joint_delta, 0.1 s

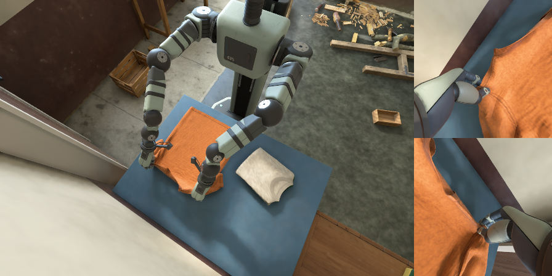R joints 99 8 51 50 42 -5 -38, 692 -133 863, -6 -1 -100, 100 1 -6, 0, tips 13 43 100, 18 47 106, 6 48 106, -11 41 102. L joints 99 8 51 50 43 -6 -37, 688 125 864, -8 0 -100, -100 0 8, 0, tips 16 -44 101, 18 -51 106, 4 -42 103, -10 -42 102. Torso joints 709. Base. Camera 737 241 1748, -30 -23 -93, -52 85 -5

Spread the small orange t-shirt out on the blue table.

R499502500502497504500500t505523483i498476487m499487493r500501500 L500502499505496508501500t502475483i498527487m500505497r500499500 B500500500
